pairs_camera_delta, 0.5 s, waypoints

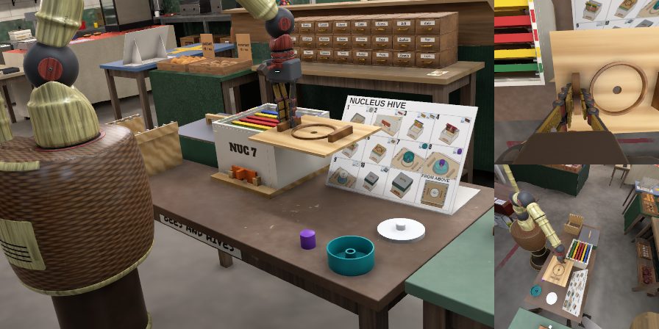R 121 -128 1500, 12 93 35, 68 18 -71, 14. Base. Camera 676, -12 -93 -35

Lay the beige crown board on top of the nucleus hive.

position x=-31 y=-104 z=+48 rotation rx=-0.9 ry=+0.3 rz=-0.5 grip=-14 | base forward=+0 left=+0 turn_left=+0.0
